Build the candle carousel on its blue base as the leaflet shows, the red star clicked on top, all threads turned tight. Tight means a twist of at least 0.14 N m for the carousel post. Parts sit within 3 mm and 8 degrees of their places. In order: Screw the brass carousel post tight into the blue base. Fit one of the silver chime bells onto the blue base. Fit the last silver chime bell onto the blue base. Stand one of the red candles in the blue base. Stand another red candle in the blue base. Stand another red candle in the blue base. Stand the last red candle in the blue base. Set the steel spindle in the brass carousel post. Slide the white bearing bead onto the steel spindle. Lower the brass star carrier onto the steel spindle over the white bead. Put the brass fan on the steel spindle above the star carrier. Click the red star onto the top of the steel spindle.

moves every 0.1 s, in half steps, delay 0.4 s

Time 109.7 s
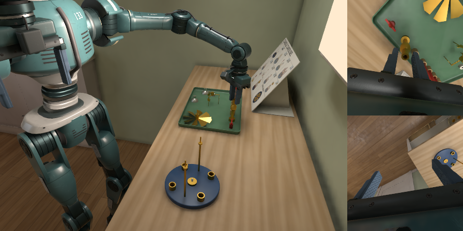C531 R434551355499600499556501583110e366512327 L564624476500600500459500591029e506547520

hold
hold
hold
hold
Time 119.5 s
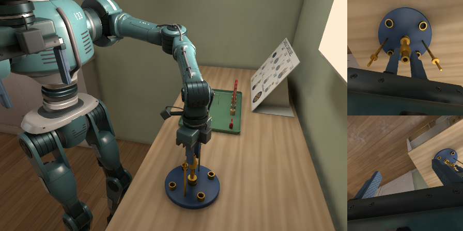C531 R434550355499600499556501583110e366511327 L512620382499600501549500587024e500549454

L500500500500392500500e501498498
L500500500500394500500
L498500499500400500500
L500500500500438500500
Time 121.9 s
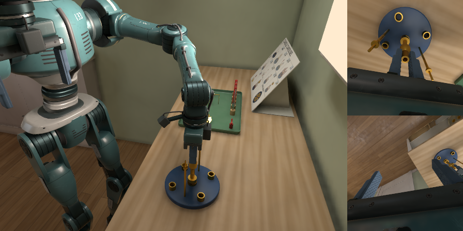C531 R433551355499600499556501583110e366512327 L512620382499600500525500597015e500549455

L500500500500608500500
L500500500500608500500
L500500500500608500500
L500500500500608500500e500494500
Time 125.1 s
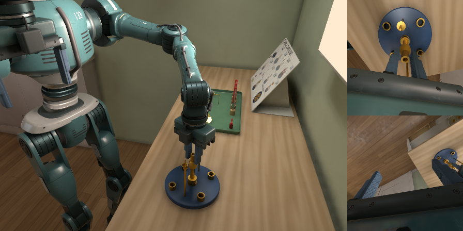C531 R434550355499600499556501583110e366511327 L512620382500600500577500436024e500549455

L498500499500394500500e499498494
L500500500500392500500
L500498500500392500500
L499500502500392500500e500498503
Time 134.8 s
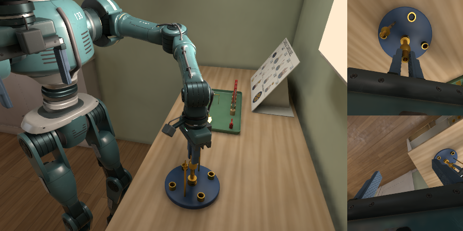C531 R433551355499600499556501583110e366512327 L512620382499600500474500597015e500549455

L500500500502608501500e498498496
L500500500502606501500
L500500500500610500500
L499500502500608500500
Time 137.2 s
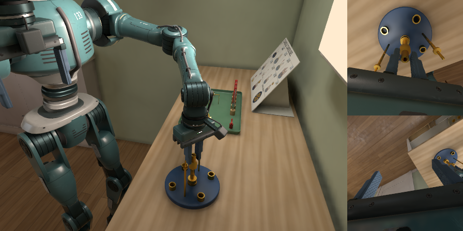C531 R433551355499600499556501583110e366512327 L512620382500600500416499446024e500551455

L500500500500386500500
L500500500500384500500
L500500500500382500500e500496497
L500500500500384500500
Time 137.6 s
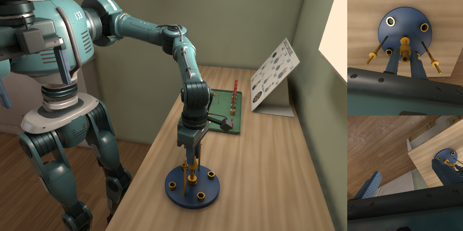C531 R433551355499600499556501583110e366511327 L512620382500600500460499408024e500550455

L500500500500382500500
L500500500500386500500e500498497
L500500500500384500500
L500498500500384500500
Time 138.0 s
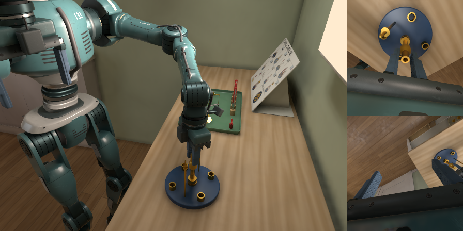C531 R433551355499600499556501583110e366512327 L512620382500600500555500416024e500549455

L500500500500384500500e499498494
L500500500500382500500
L500500500500382500500
L499502502500384500500e500500503
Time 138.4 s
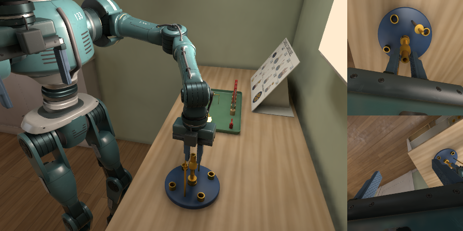C531 R433551355499600499556501583110e366512327 L512620382500600500598500478024e500549455

L500500500500386500500
L500498500500386500500
L500500500500384500500e500496503
L500500500500382500500
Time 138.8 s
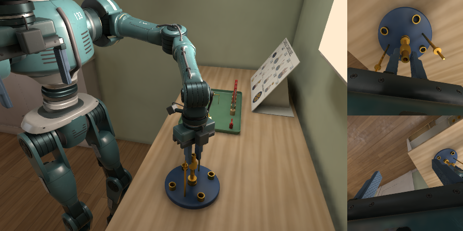C531 R433551355499600499556501583110e366512327 L512620382500600500578500562024e500550454

L500500500500384500500
L500502500500384500500e500498500
L500500500500384500500
L498498499500392500500
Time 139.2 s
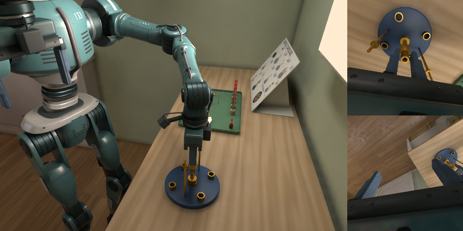C531 R433551355499600499556501583110e366512327 L512620382499600500502500600024e500549454

L500500500500434500500
L500500500500476500500
hold
L500500500
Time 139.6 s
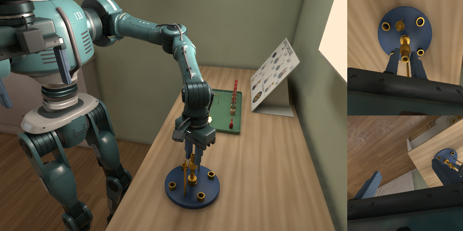C531 R434550355499600499556501583110e366512327 L512620382499600500424499565024e500549454

L500500500500502500476
hold
hold
L500500500
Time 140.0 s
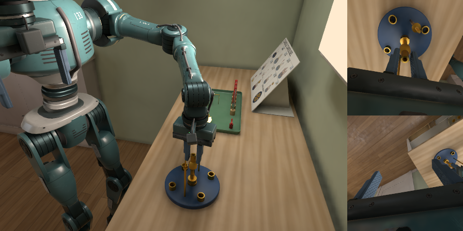C531 R434551355499600499556501583110e366512327 L512620382499600500408499539024e500549455

L500500500500508500500
L500500500500546500500e500494497
L500500500500588500500
L500500500500608500500
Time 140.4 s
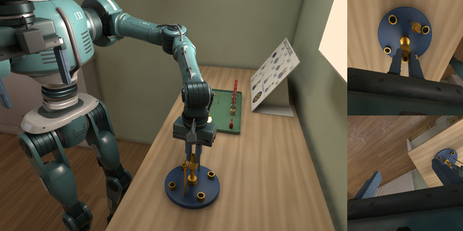C531 R434551355499600499556501583110e366512327 L512620382499600500408499540015e500549455

L500500500500610500500
L500500500500610500500e500498500
L500500500500610500500
L500500500502612501500
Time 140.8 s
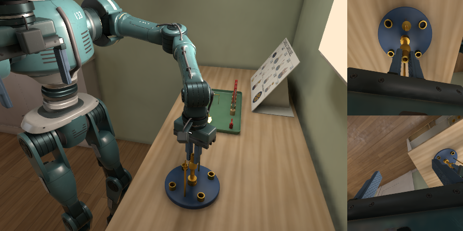C531 R434551355499600499556501583110e366511327 L512620382499600500427500569015e500549455

L500500500502612501500e498498496
L499500502500612500500
L499500502500612500500
L500500500502612501500e497498498
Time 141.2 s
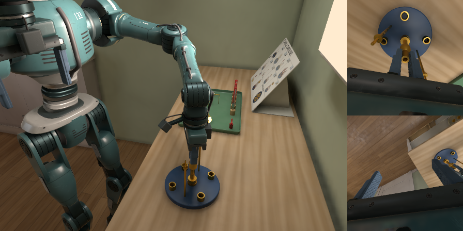C531 R433551355499600499556501583110e366512327 L512620382499600500503500600015e500549455

L500500500502610501500
L500500500500608500500
L500502500500610500500
L500504500501612498500e499498502
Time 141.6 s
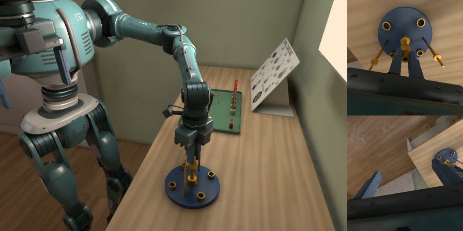C531 R434551355499600499556501583110e366512327 L512620382500600500577500564015e500550455

L500504500500612500500
L500506500500612500500
L500508500500606500500e500502500
L500508500500586500500e500498500
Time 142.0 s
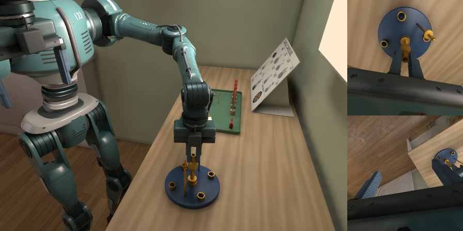C531 R433551355499600499556501583110e366511327 L512620382500600500597500475015e500550455

L500510500500568500500
L500510500500558500500
L500510500500556500500
L500510500500556500500
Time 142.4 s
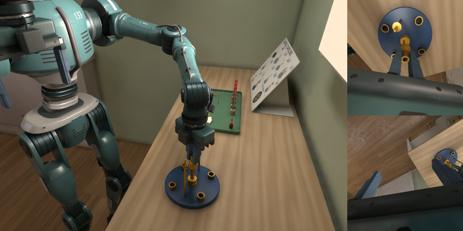C531 R433551355499600499556501583110e366512327 L512620382500600500555500417015e500550454

L500510500500556500500
L500510500500556500500
L500510500500556500500e500498500
L500510500500556500500
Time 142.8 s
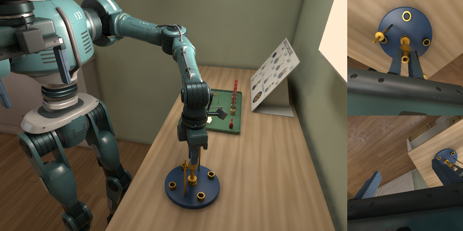C531 R433551355499600499556501583110e366512327 L512620382500600500511500401015e500550455

L500510500500554500500
L501502498500482500500
hold
hold
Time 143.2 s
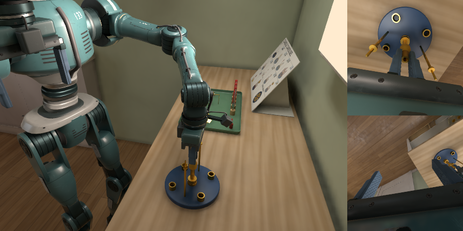C531 R433551355499600499556501583110e366512327 L512621382500600500469500405015e500550455

L501502498500498500500
hold
L500502500500498500510
hold
